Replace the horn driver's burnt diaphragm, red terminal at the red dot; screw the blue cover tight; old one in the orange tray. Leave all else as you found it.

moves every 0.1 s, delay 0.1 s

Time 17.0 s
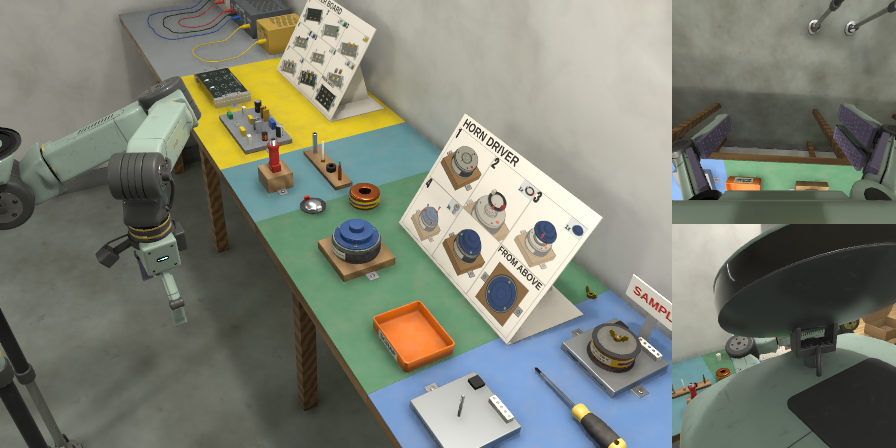C538 R431688436500600500449500586120e421645524

hold
B500499500
B501497501
B502494501
B502491501
B503488502
B503485503
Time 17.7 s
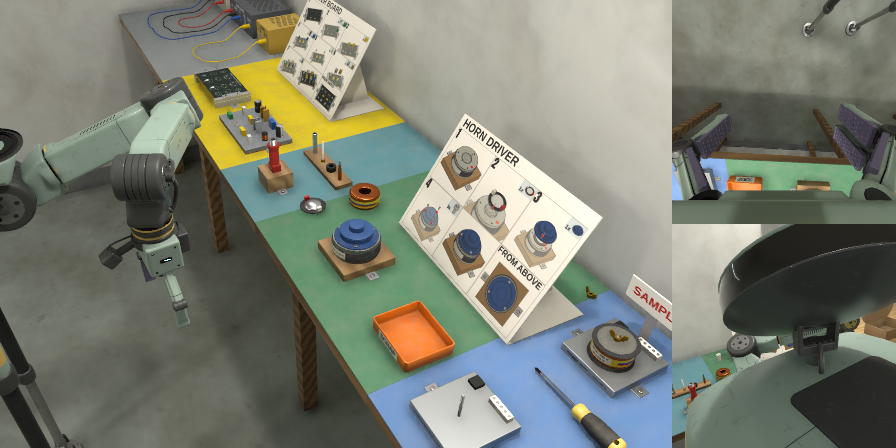C538 R433688435500600500449500586120e422645523

B504482503
B505479503
B506476504
B506474505
B507472505
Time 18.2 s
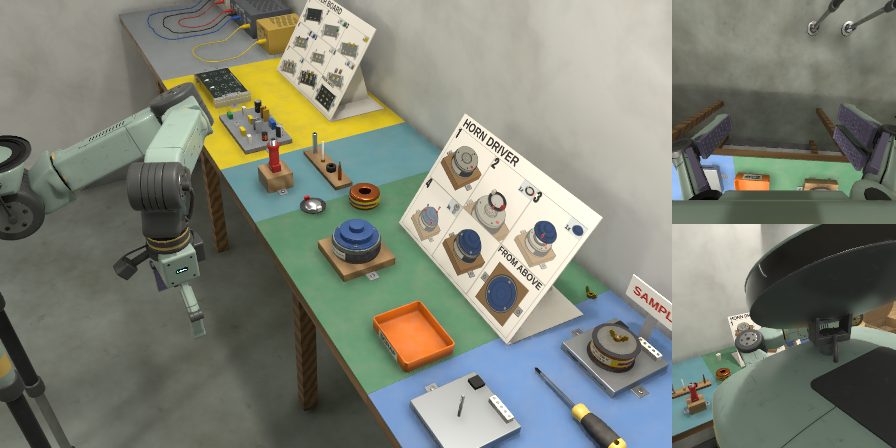C538 R441688429500600500448500585120e429645517

B507470505
B508467505
B509465506
B509463507
B509462507
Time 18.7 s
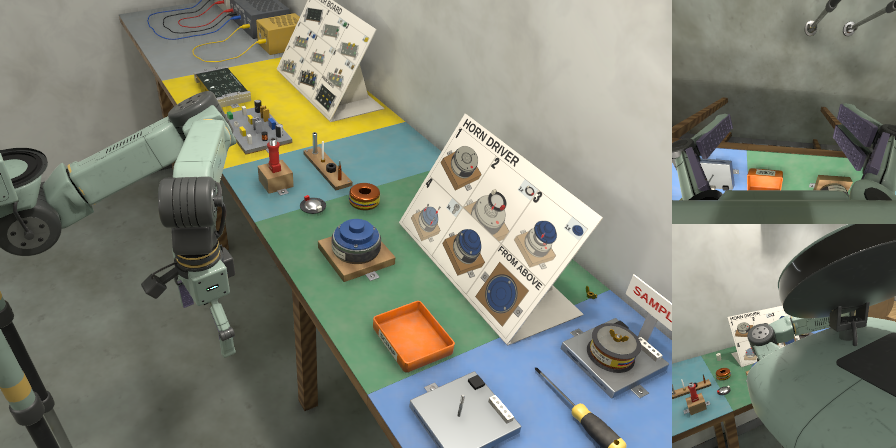C538 R454687419500600500446500584120e440645507

B510460507
B510459507
B510458507
B510456507
B511456507
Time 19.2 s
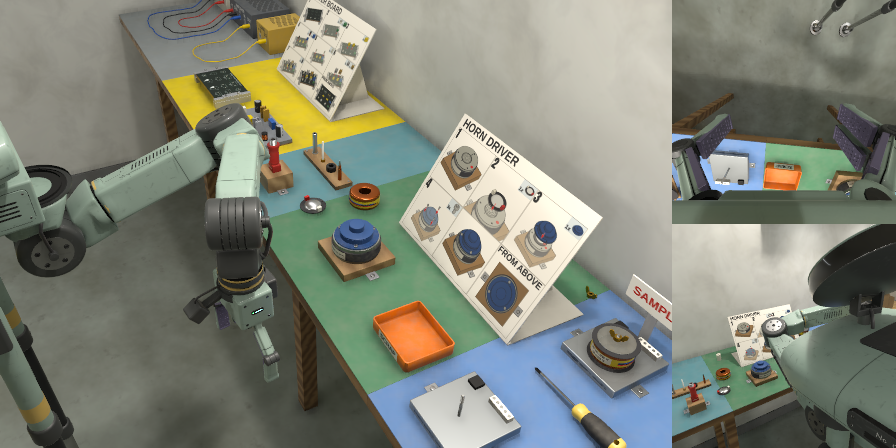C538 R471688408500600500444500583120e455645495

B511455508
B511455508
B511455508
B511454508
B511454507
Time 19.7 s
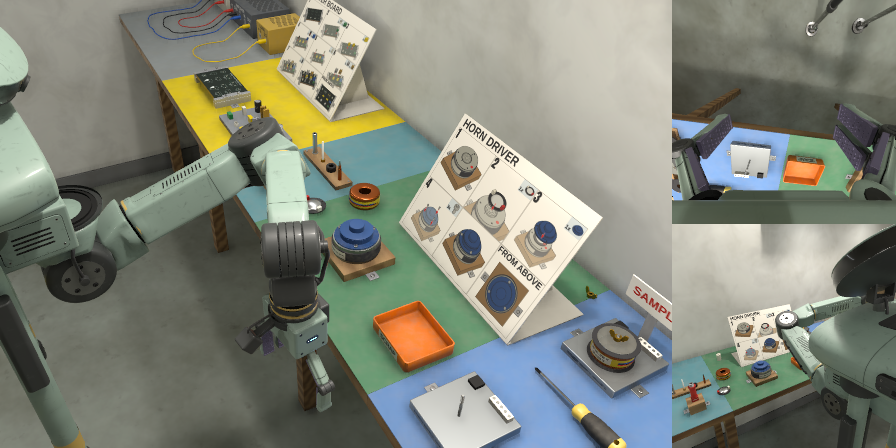C538 R490687395500600500441500581120e472645482

B511455507
B511457507
B511457508
B510458508
B510459507
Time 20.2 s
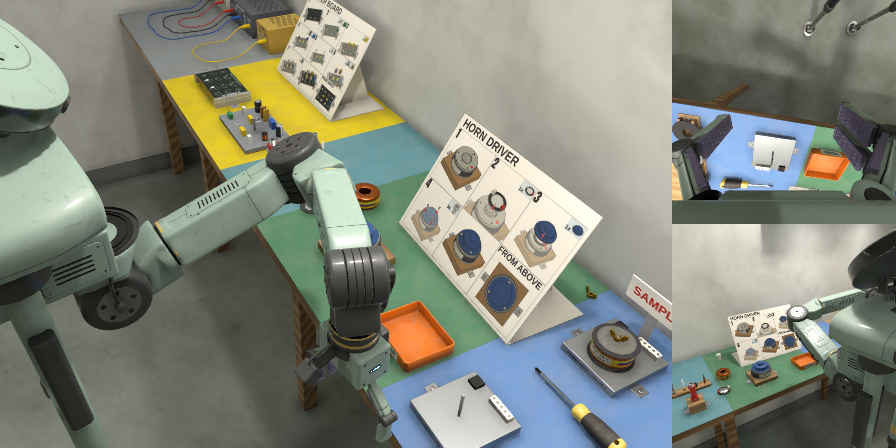C538 R510687383500600500439500579120e489645469

B509461506
B509462506
B509464506
B509465506
B508468506
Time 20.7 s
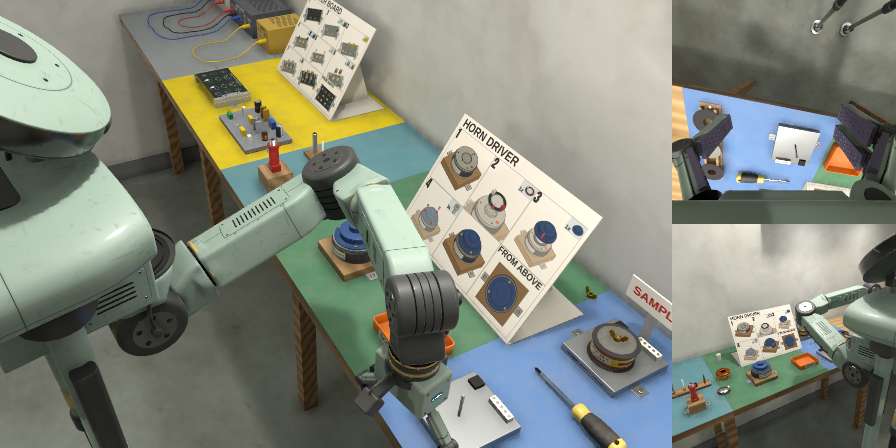C538 R525688374500600500437500578120e504645458

B507470505
B506473505
B506475504
B505478504
B505480503
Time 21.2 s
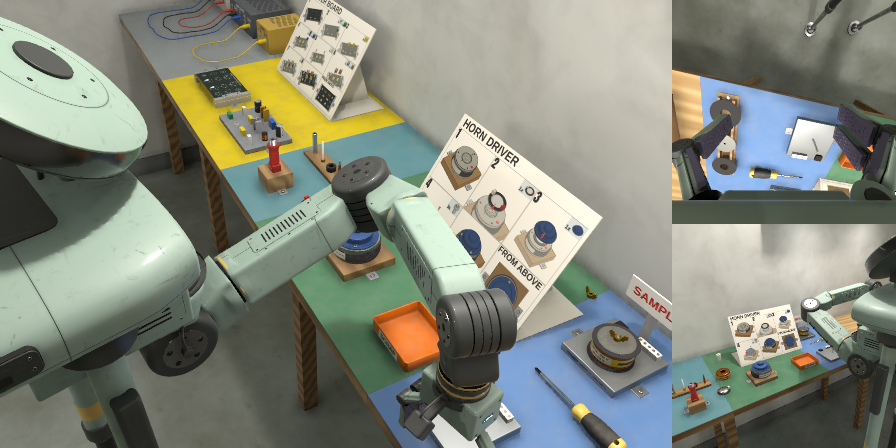C538 R540688366500600500436500577120e515645451

B504483503
B503486502
B503489502
B502492502
B501495501
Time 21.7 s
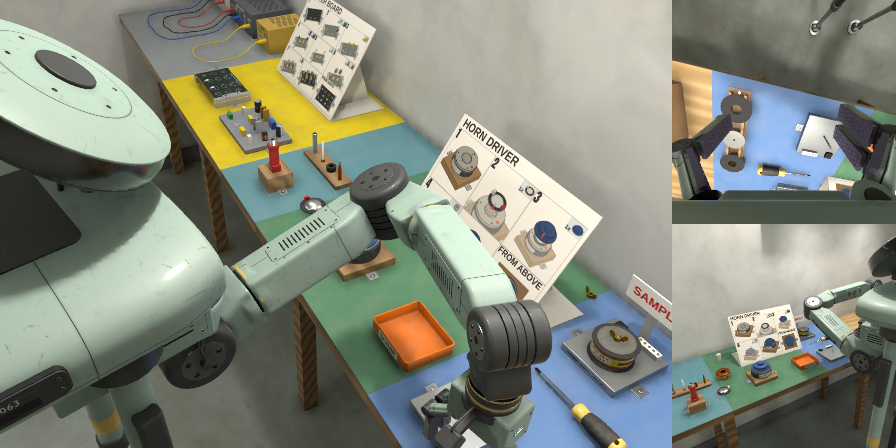C538 R547688362500600500435500576120e522645447

hold
hold
hold
hold
hold
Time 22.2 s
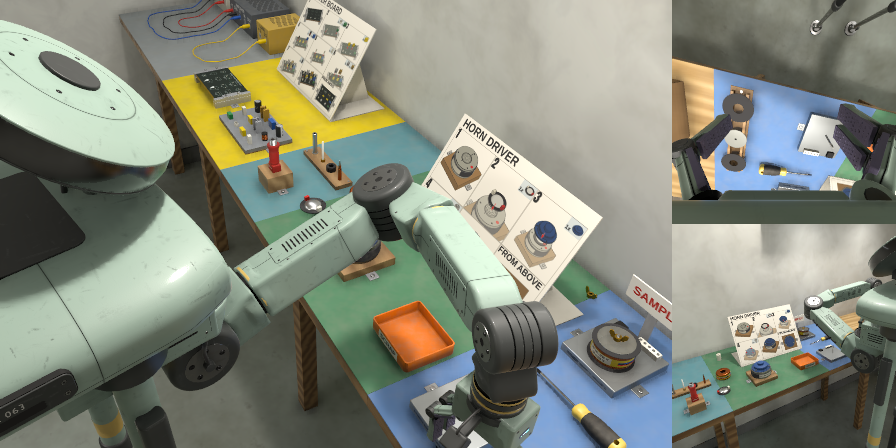C538 R548688361500600500435500576120e523645446

R502501501500496500460
R505501503500491500460
R509502506500483500460
R513504508500476500460
R517505511500469500460
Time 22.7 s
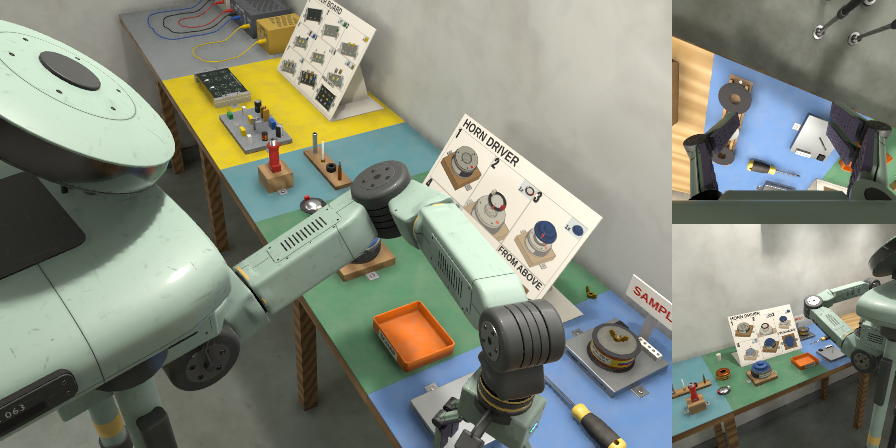C538 R551688363500600500422500562102e522644447

R520505512500464500460
R521505512500463500461
R521506512500463499500
R520506513500463499500
R521506513500461500500e502507502
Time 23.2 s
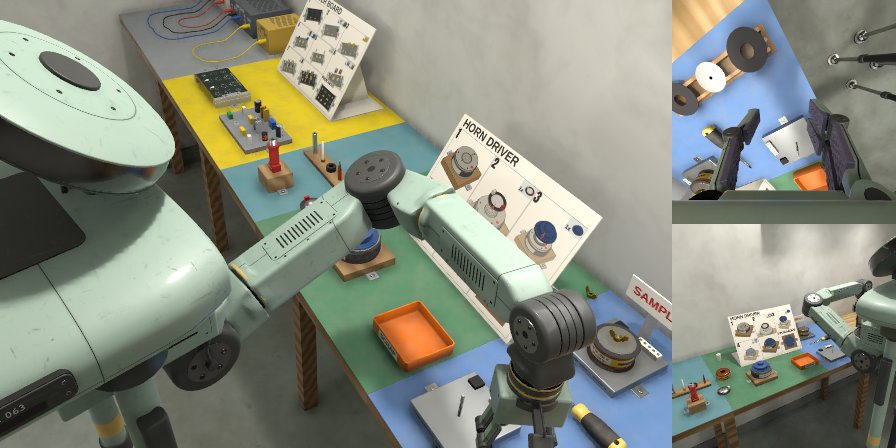C538 R562691370500600500400500499057e519640448

R521505512500462500500e504511502
R521506512500462500500
R520506513501462499500
R520506513501462499500
R521506513500462500500e502502499
